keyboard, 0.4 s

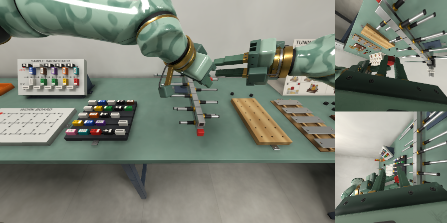R 153 154 357, -83 29 48, 44 87 23, 32. L 110 184 327, 62 69 38, -57 6 82, 19. Base. Head 17 43. Camera 431, 0 68 73, 100 0 0

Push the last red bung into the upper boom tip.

L> d7 f14 s40 k8 q14 j4 x19
